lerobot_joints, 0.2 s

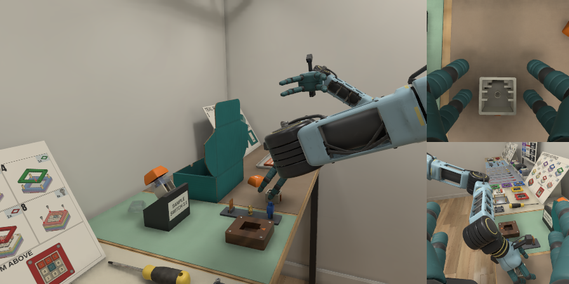R joints 47 42 -16 88 -49 90 -142, 478 -162 351, -13 98 -13, 99 12 -8, 112, tips 19 -66 131, 19 66 131, -19 66 131, -19 -66 131. L joints 67 8 -87 87 -144 90 2, 525 -22 41, 52 12 -85, 22 -98 0, 57, tips 19 37 131, 19 -37 131, -19 -37 131, -19 37 131. Torso joints 715. Base. Camera 112 744 378, 63 -75 -21, -77 -63 -5
{"right_j1.pos": 46.8, "right_j2.pos": 41.7, "right_j3.pos": -16.2, "right_j4.pos": 87.5, "right_j5.pos": -48.6, "right_j6.pos": 90.0, "right_j7.pos": -141.8, "right_grip.pos": 100, "right_thumb_x.pos": 18.6, "right_thumb_y.pos": -65.9, "right_thumb_z.pos": 131.1, "right_index_x.pos": 18.6, "right_index_y.pos": 65.7, "right_index_z.pos": 131.2, "right_middle_x.pos": -18.6, "right_middle_y.pos": 65.7, "right_middle_z.pos": 131.2, "right_ring_x.pos": -18.6, "right_ring_y.pos": -65.7, "right_ring_z.pos": 131.2, "left_j1.pos": 67.4, "left_j2.pos": 8.1, "left_j3.pos": -87.1, "left_j4.pos": 87.5, "left_j5.pos": -144.4, "left_j6.pos": 89.7, "left_j7.pos": 2.2, "left_grip.pos": 51, "left_thumb_x.pos": 18.6, "left_thumb_y.pos": 36.8, "left_thumb_z.pos": 131.1, "left_index_x.pos": 18.6, "left_index_y.pos": -36.8, "left_index_z.pos": 131.3, "left_middle_x.pos": -18.6, "left_middle_y.pos": -37.0, "left_middle_z.pos": 131.3, "left_ring_x.pos": -18.6, "left_ring_y.pos": 37.1, "left_ring_z.pos": 131.3, "t1.pos": 715.3, "forward.pos": 0.0, "left.pos": 0.0, "turn_left.pos": 0.0}

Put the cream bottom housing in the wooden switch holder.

{"right_j1.pos": 46.8, "right_j2.pos": 41.7, "right_j3.pos": -16.2, "right_j4.pos": 87.5, "right_j5.pos": -48.6, "right_j6.pos": 90.0, "right_j7.pos": -141.8, "right_grip.pos": 100, "right_thumb_x.pos": 18.6, "right_thumb_y.pos": -65.8, "right_thumb_z.pos": 131.2, "right_index_x.pos": 18.6, "right_index_y.pos": 65.7, "right_index_z.pos": 131.2, "right_middle_x.pos": -18.6, "right_middle_y.pos": 65.7, "right_middle_z.pos": 131.2, "right_ring_x.pos": -18.6, "right_ring_y.pos": -65.7, "right_ring_z.pos": 131.2, "left_j1.pos": 67.5, "left_j2.pos": 8.1, "left_j3.pos": -87.1, "left_j4.pos": 87.5, "left_j5.pos": -144.4, "left_j6.pos": 89.7, "left_j7.pos": 2.2, "left_grip.pos": 52, "left_thumb_x.pos": 18.6, "left_thumb_y.pos": 37.3, "left_thumb_z.pos": 131.5, "left_index_x.pos": 18.6, "left_index_y.pos": -36.8, "left_index_z.pos": 131.2, "left_middle_x.pos": -18.6, "left_middle_y.pos": -30.0, "left_middle_z.pos": 131.3, "left_ring_x.pos": -18.6, "left_ring_y.pos": 30.1, "left_ring_z.pos": 131.3, "t1.pos": 715.3, "forward.pos": 0.0, "left.pos": 0.0, "turn_left.pos": 0.0}
